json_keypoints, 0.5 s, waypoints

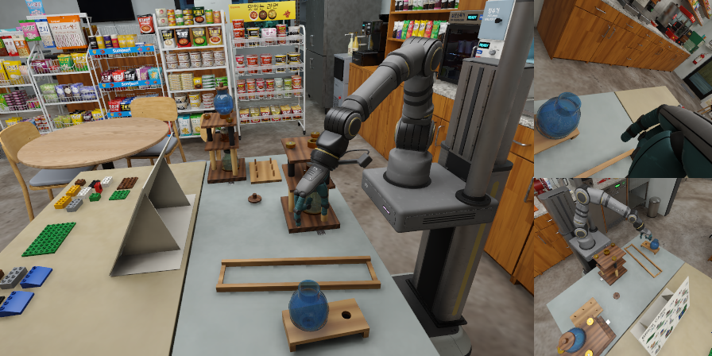R 462 315 213, -4 8 -100, 91 41 0, 40, tips 13 3 104, 13 75 105, 5 36 62. Base. Camera 602 885 615, -7 -89 -46, -99 11 -5
{"arm": {"points": [467.0, 305.1, 332.9, 434.6, 302.5, 213.6, 489.3, 327.2, 213.3], "thumb": [12.7, 3.1, 104.3], "index": [12.8, 75.0, 105.2], "middle": [5.4, 36.4, 62.4]}, "base": [0.0, 0.0, 0.000]}

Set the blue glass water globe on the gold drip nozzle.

{"arm": {"points": [494.8, 440.2, 279.2, 470.3, 422.7, 159.2, 520.2, 456.4, 159.2], "thumb": [12.6, 3.2, 104.3], "index": [12.9, 74.7, 105.2], "middle": [5.5, 36.4, 62.5]}, "base": [0.1, -0.1, 0.000]}
